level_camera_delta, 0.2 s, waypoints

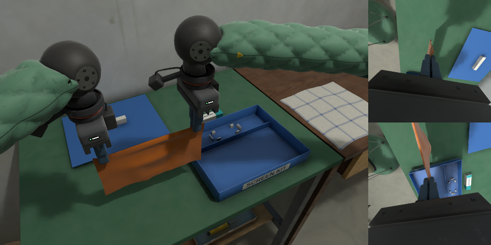R 20 414 449, -1 100 0, -41 0 91, 2. L -180 415 357, 0 100 0, -41 0 91, 2. Camera 608, -1 67 74, 100 2 0

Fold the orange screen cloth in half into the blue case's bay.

R555502510500499499498 L554501508500499500502
